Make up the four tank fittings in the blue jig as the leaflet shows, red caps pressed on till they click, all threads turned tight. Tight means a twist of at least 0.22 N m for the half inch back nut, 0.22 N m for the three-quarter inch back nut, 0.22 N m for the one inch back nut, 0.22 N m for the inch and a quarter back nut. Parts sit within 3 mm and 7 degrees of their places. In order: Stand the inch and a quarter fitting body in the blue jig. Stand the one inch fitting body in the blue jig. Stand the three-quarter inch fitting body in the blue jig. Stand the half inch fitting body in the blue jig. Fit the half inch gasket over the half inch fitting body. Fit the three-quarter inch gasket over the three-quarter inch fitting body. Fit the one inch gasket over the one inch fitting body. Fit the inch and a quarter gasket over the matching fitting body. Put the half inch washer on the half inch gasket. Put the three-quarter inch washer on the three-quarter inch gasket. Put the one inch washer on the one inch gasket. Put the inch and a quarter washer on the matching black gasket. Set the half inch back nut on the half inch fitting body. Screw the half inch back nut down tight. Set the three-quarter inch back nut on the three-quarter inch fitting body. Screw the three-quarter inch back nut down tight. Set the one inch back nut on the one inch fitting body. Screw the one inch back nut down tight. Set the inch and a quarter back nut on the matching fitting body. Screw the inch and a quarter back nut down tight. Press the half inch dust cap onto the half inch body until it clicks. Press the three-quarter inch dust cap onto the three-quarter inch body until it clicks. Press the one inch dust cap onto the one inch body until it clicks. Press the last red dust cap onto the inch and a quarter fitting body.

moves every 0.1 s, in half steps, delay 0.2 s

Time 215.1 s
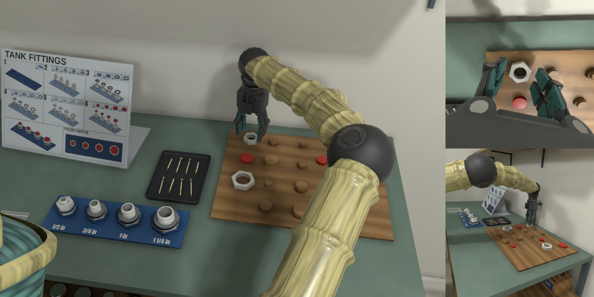C542 R523702492500600500588500453057e560624380

R499514498
hold
hold
R500498500500500500480
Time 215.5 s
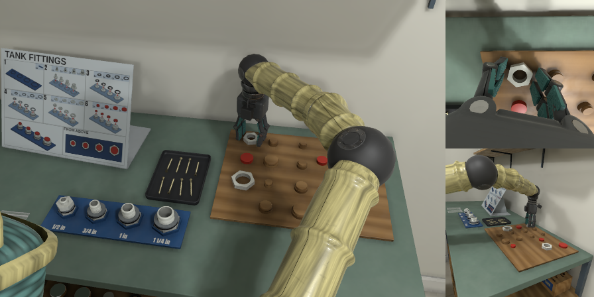C542 R523706492500600500588500453057e560625380

hold
hold
hold
hold
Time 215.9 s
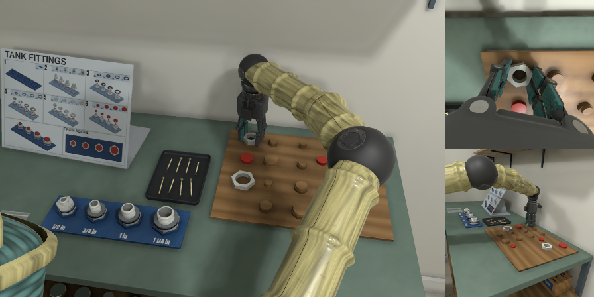C542 R523706492500600500588500453042e560625380

hold
R500488500e504504499
R497474499
R492454494
R481442488500498500500
R455454469500496500500
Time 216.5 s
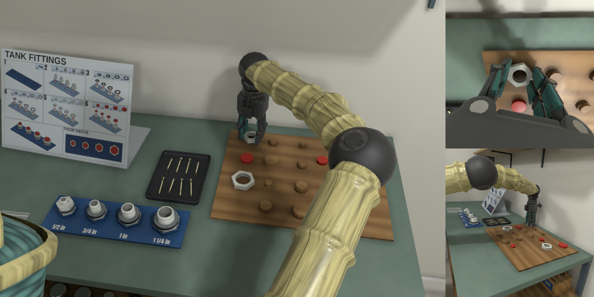C542 R523703492500600500588500453042e561625380

R430476450500494500500e506470485
R416488440500492500500e506474485
R411492438498492501500e501476489
R411492438498492501500e496478493
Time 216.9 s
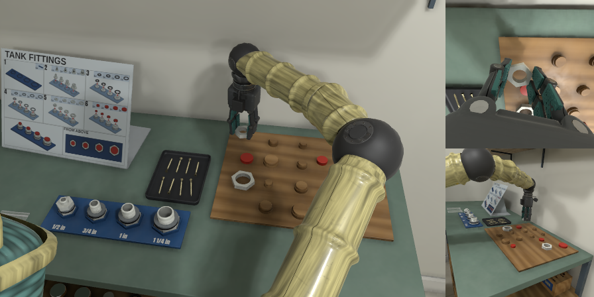C542 R514694486500600501590500456042e561618377

R411494440498492501500e490476495
R411494440498492501500e486476496
R411492438498494501500e485478499
R413494437498494501500e483478500
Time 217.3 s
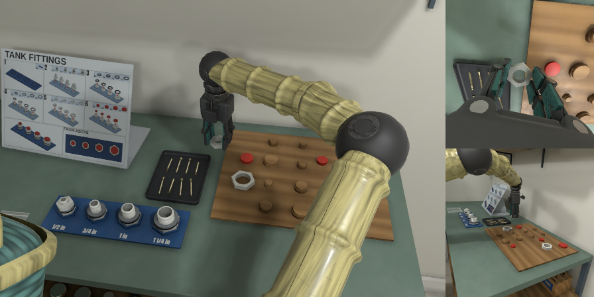C542 R495693472500600500592500461042e560612375

R413496439500492500500e479478501
R411494440500492500500e474478505
R411494440498492501500e470478506
R413494439499492503500e468480507
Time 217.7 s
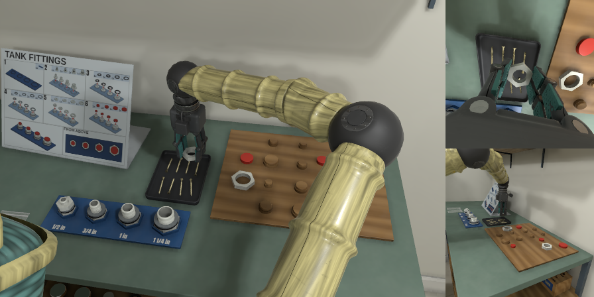C542 R476692459501600500594500466042e556607374

R413494439499492503500e467482507
R413494439500494500500e461480509
R413494439500492500500e458482512
R413496439498492501500e456484513
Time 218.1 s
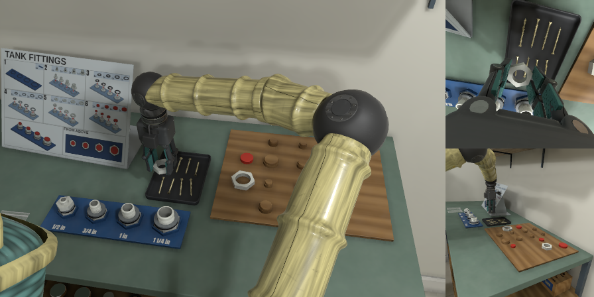C542 R457690446500600500596500472042e549602376

R413498439498492501500e451482513
R413498439500492500500e447484512
R414498441500494500500e447484512
R425502448499494503500e451488511
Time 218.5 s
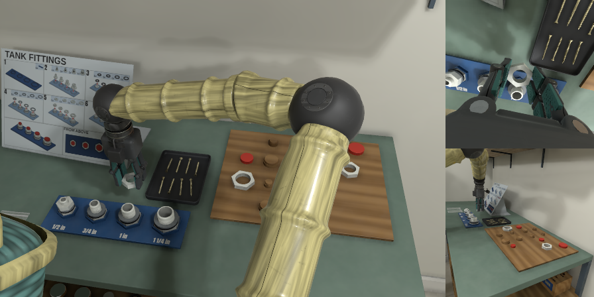C542 R438690433501600500597500477042e539598378

R436506456499494503500e457492511
R458510470e470500510
R477512483500498500500e484504508
R491508493e493504505
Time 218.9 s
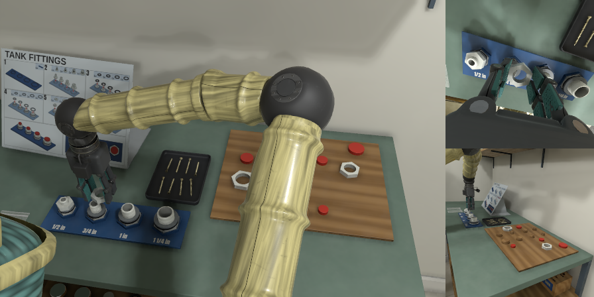C542 R421690422500600500598500482042e528595381

Re498502501
hold
hold
hold
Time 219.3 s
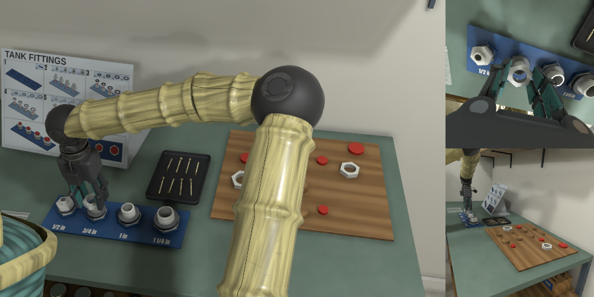C542 R418692419500600500599500483042e525595382

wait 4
R498502501
R498506505
R498508507
R499510504
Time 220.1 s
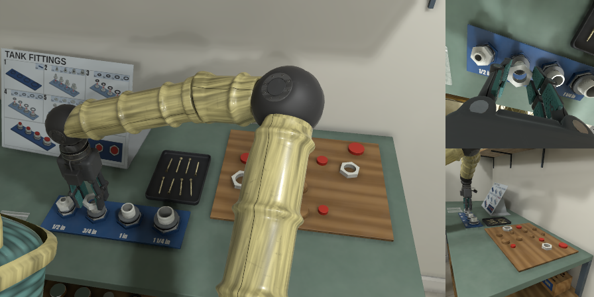C542 R418692419500600500599500483042e525595382

R499510504
R499508503
R500508500
R500508500
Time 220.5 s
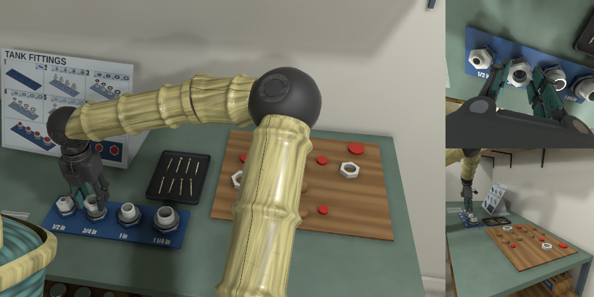C542 R418694421500600500599500483042e524596383

R500508500
R500508500
R499508498
R499508498
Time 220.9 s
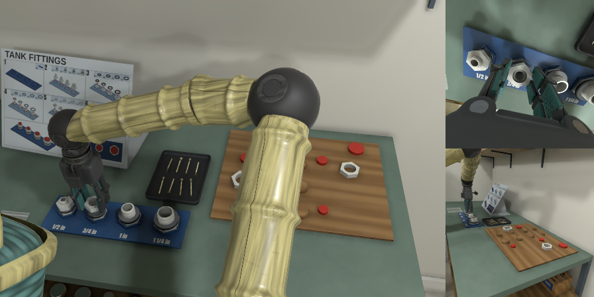C542 R418696421500600500599500483042e524597383

R500510500
R500510500
R500500500
hold
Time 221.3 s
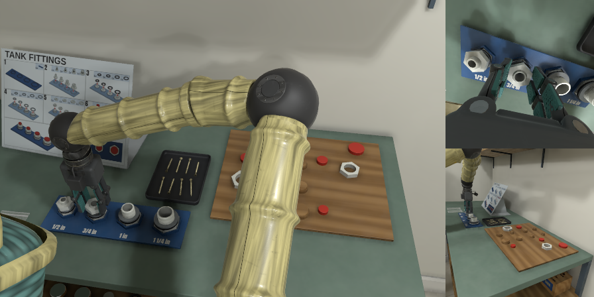C542 R418698421500600500599500483042e524597384

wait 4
R500500500500540500500
R500500500500582500500e480464484
R499500498500596500500
R502502499499598498500e467454478
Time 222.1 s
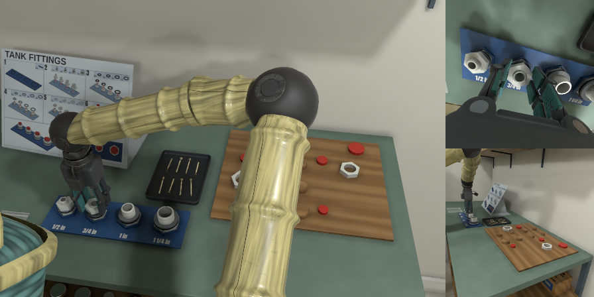C542 R418698421500600500596500472042e523595383

R502502499499598498500
R501502497500598500500e461454473
R501502497500598500500
R501502497499594498500e454456471
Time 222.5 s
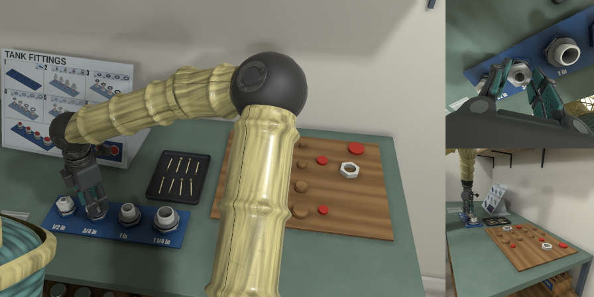C542 R418698421500600500553500415042e516585378

R499502498499580498500
R501502497499564498500
R501504497499556498500e440454466
R501504497499542498500e428450457
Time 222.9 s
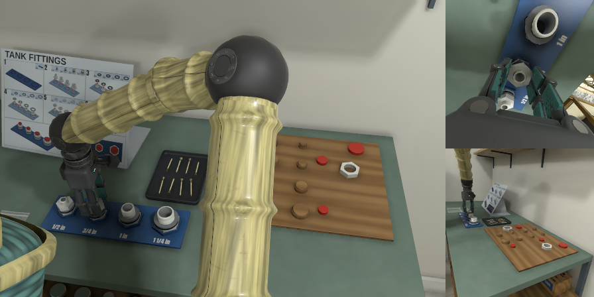C542 R418698421500600500487500401042e507576372

R501504497499522498500
hold
hold
R502500499500500500500
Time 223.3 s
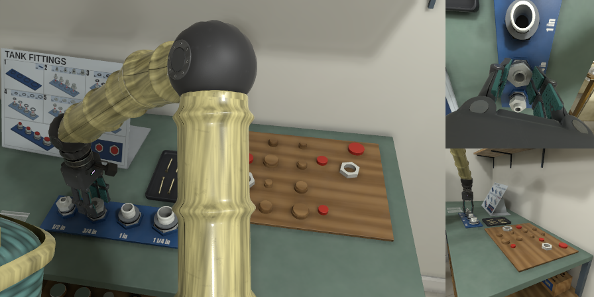C542 R418697421500600501458501409042e496568365

R500500500
hold
hold
R500500500500500500500
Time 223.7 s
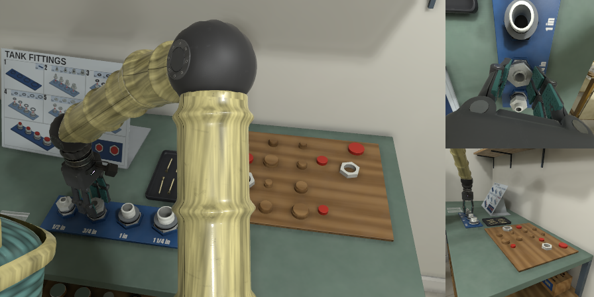C542 R418697421499600500457500410042e496567364

hold
hold
hold
R500500500500500500513
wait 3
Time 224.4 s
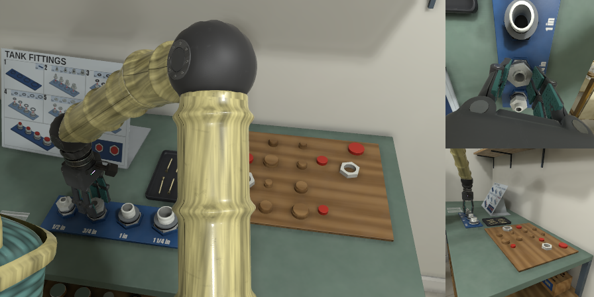C542 R418697421499600500457500410043e496568364

hold
R499500498499470498500
R499502498499430498500e539530527
R502502499500404500500
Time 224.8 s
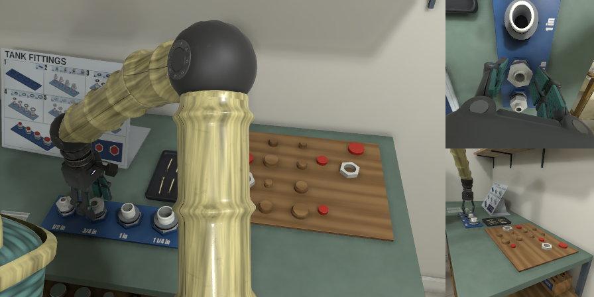C542 R418697421499600500459500409055e496568364

R503500501500392500500e565552541
R500498500500386500500
R498500501500384500500e558560539
R498500501500384500500
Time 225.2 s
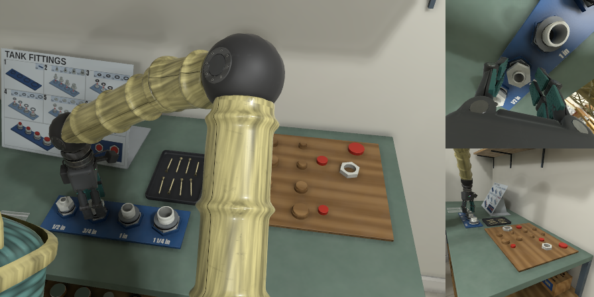C542 R418698420500600500531500405055e507576371

R500500500500388500500e545558533
R500500500500390500500
R500500500500390500500e537554527
R498500501500390500500
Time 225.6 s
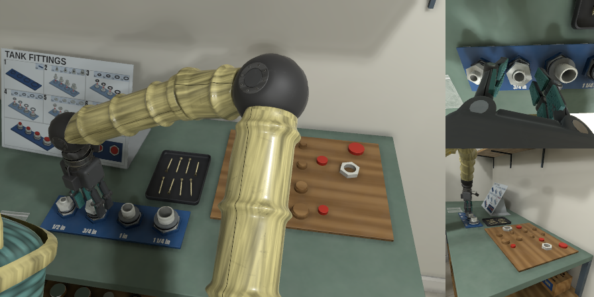C542 R418698420500600500592500461055e518588379

R498500501500390500500e529554524
R500500500500390500500
R500500500500392500500e524548519
R499500498500394500500e519546519
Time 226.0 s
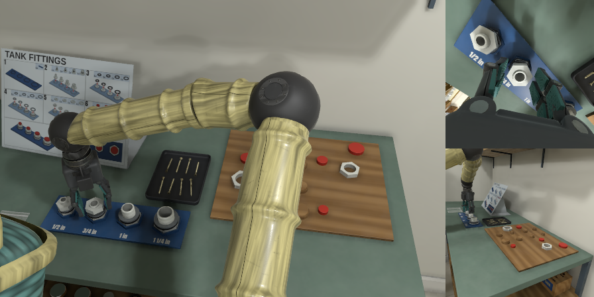C542 R418698421500600500591500542055e525599384

R500500500500394500500e516544516
R501500502500394500500e515542514
R500500500500394500500e513540513
R498500501500394500500e510536511
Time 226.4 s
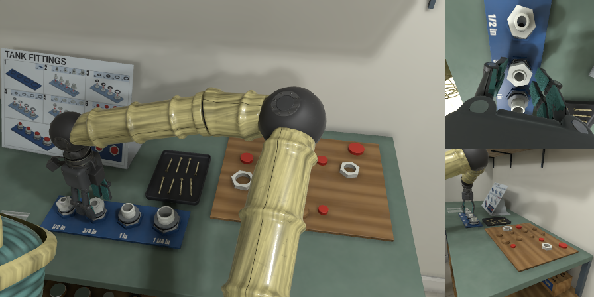C542 R418698421500600500533500594055e529609388

R497500499500396500500e508536512
R500498500502396499500e510536511
R500500500502394499500
R500502500500394500500e507532508
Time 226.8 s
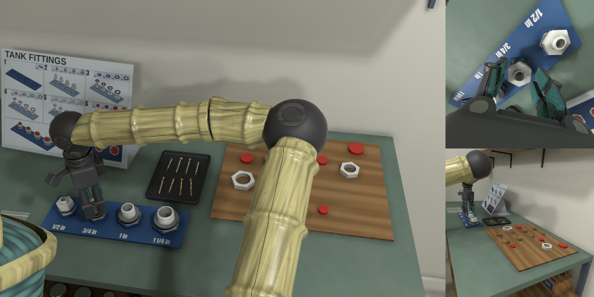C542 R418698421500600500456500590055e532617391

R499500498500394500500e507536508
R500500500500396500500e507534508
R500498500500398500482e505528507
R500500500500430500500
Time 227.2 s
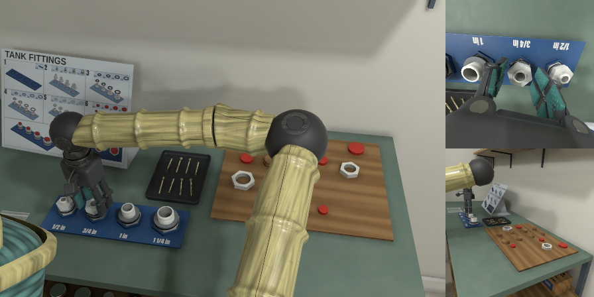C542 R418698421500600500405500532055e534625393

R498502501500472500500
R500500500
hold
hold
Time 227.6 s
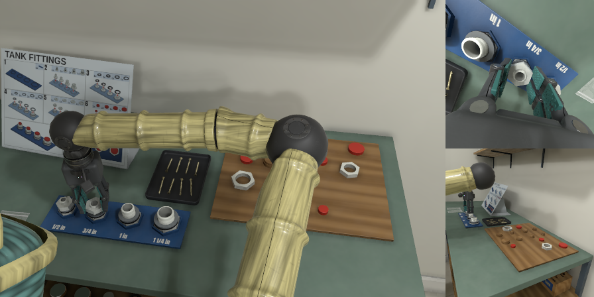C542 R418698421500600499400500491042e534628394

R499502498500544500500e499492498
R499502498500588500500e496478495
R497502499500604500500e494472494
R499502498500606500500e493468492
R500502500500606500500e493470492
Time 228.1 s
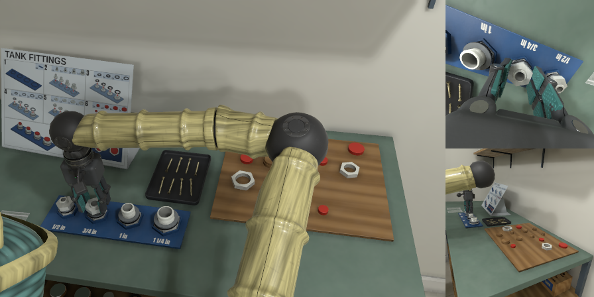C542 R418698421500600500403500523042e534626393

R500502500500606500500e493470492
R500502500500606500500e493470492
R500502500500606500500
R498502501502606499500e488462489
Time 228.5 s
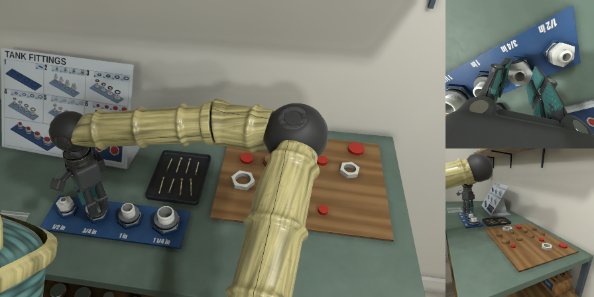C542 R418698420500600500448500585042e532619391

R498502501502606499500
R498502501500606500500e485462488
R500502500500604500500e485462486
R500502500502604499500e482460485
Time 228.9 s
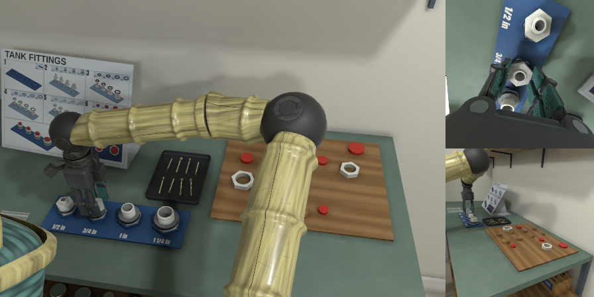C542 R418698420500600500525500597042e530611389

R500502500502606499500
R500504500499606498500e475456483
R500504500499606498500e473456484
R500504500500608500500e470452481
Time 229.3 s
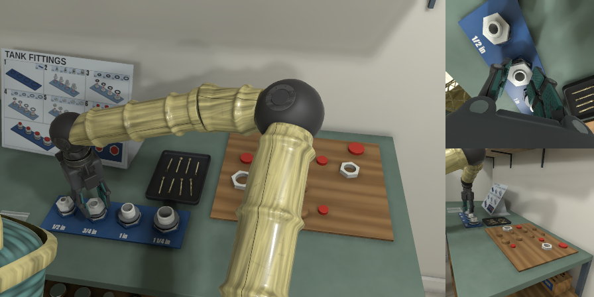C542 R418698420499600500586501551042e527602385

R500504500500610500500e467450478
R500504500499612498500e462450475
R500504500499612498500e459446472
R500504500499614498500e454446471
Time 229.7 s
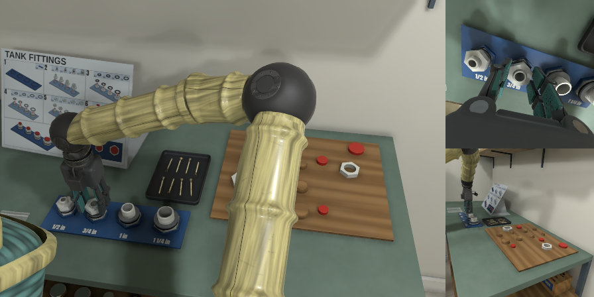C542 R418698420499600500596501472042e521592381

R502504499499616498500
R502504499499616498500e443444463
R502506499499610498500
R501506497499598498500e442454467
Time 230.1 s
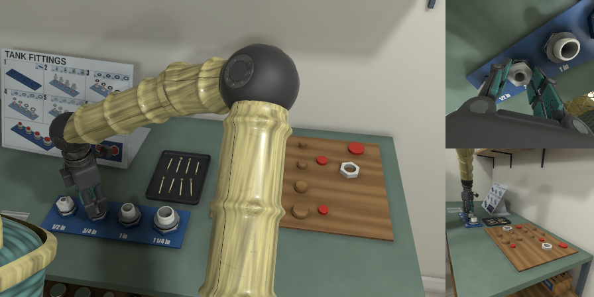C542 R418698421499600500542500409042e511580375

R501506497499588498500
R501506497499560498500e440464468
R501506497499526498500
hold
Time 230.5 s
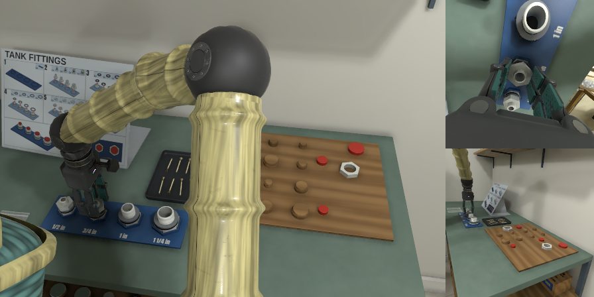C542 R418698421499600500469500405042e500570367

hold
R501500502500500500500
hold
hold
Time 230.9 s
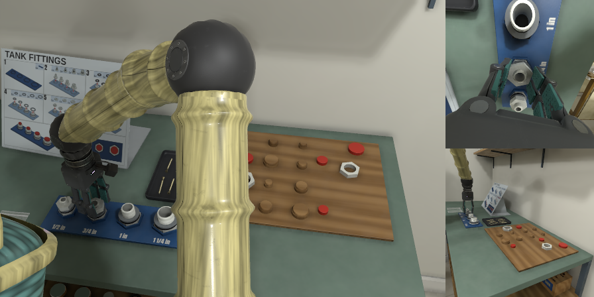C542 R418698421499600500458500409042e496567364

hold
R500500500500500500500
hold
hold
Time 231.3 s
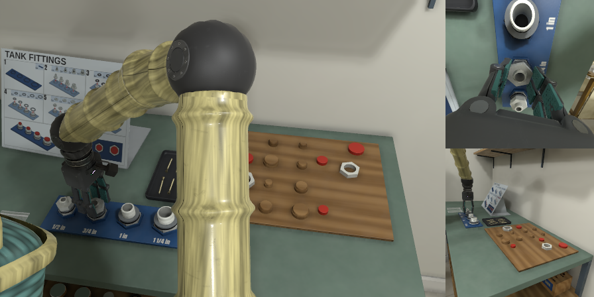C542 R418698421499600500457499410042e496567364

hold
R500500500500500500500
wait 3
R500500500500500500513
hold
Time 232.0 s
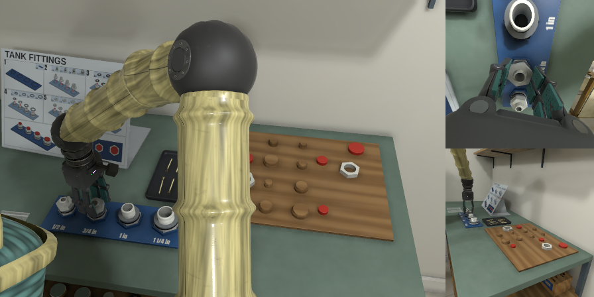C542 R418698421498600500456499410042e496568364

hold
hold
hold
R499502498501466496500
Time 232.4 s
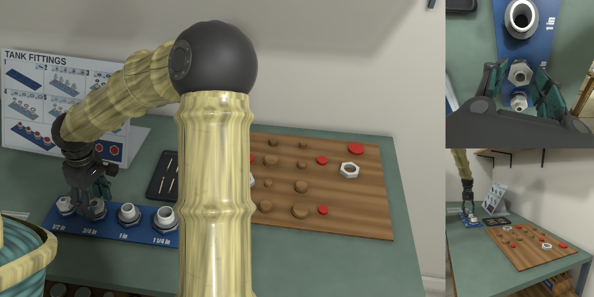C542 R418698421498600500456499410055e496568364

R501504497501420496500e538532529
R499504498502392499500e564550544
R503502501501384502500
R500500500500384500500e562556540
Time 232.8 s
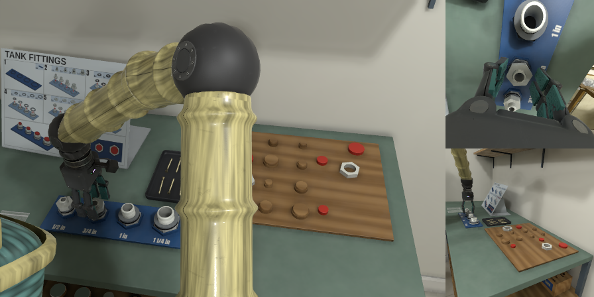C542 R418698420500600500483500401055e499570367

R497498499500384500500e558560539
R498500501500386500500e550558536
R500500500500388500500e543556532
R500500500500390500500e540556529
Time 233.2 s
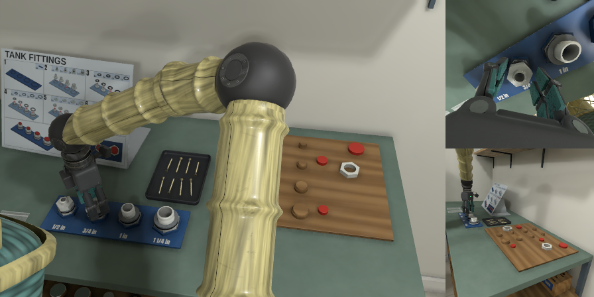C542 R418698420500600500565500424055e513583376

R500500500500390500500e536554526
R500500500500390500500e531552523
R499500498500390500500e526548521
R498500501500390500500e524546519
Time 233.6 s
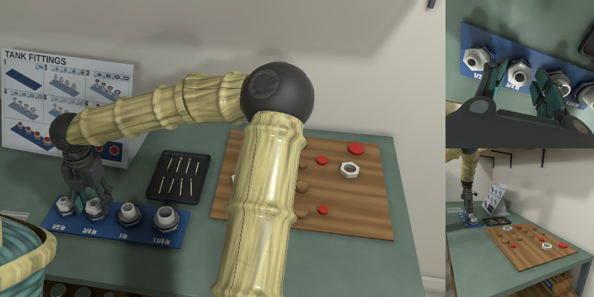C542 R418698421500600500600500497055e522595382

R500500500500392500500e521546518
R500500500500394500500e519544517
R500500500502394499500e516542516
R500500500502396499500
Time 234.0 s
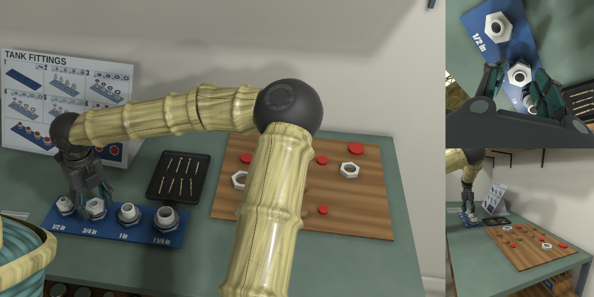C542 R418698421500600500570500571055e528605387

R499500498500396500500e513540513
R497498499500394500500e513542513
R500502500500394500500e510538511
R500500500500394500500e508534510
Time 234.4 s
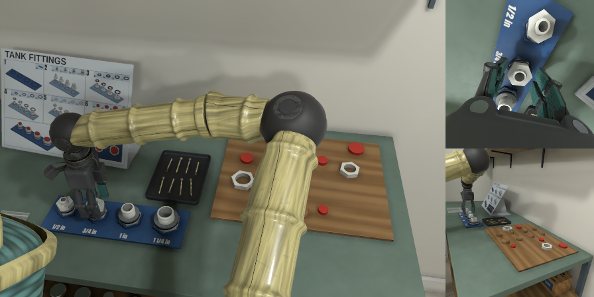C542 R418698420500600500499500600055e531613389

R500500500500394500500e508534510
R500500500502396499500e507532508
R498500501502396499500e507532508
R500500500500394500500
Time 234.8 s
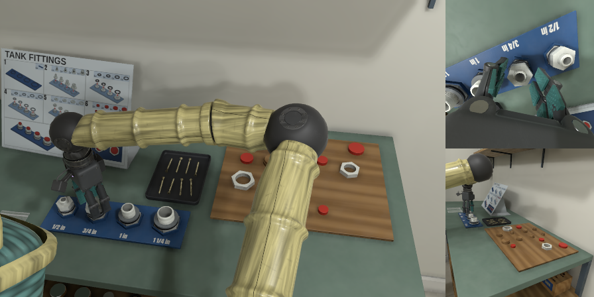C542 R418698420500600500427500569055e533621392

R500500500500404500482e504522505
R500500500500444500500
R499500498500480500500
hold
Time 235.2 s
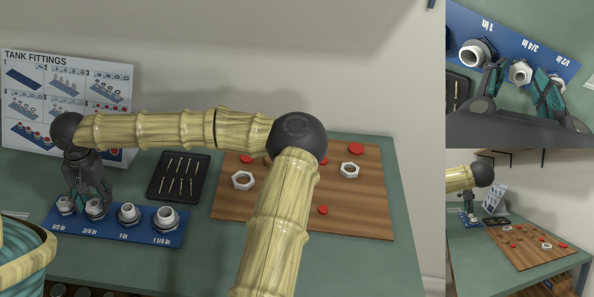C542 R418698421500600500400500499055e534627393

hold
hold
R498498501500546500500e497492499
R498498501500590500500e494480496
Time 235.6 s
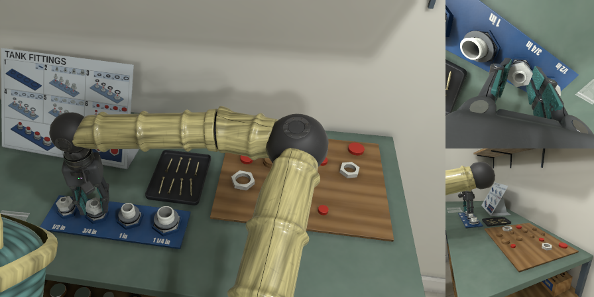C542 R418698420500600500400500490042e534628393

R498498501500604500500e494472494
R498500501500606500500e495472493
R498500501500606500500
R498500501501606502500e494464489
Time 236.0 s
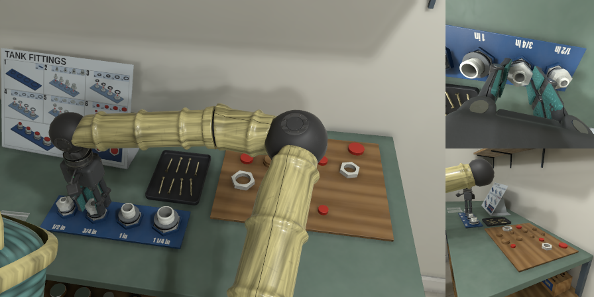C542 R418698420500600500409500541042e533624393

R498498501501606502500e494466489
R498498501501606502500e492468490
R498498501500606500500e490464489
R498500501502606499500e487462487
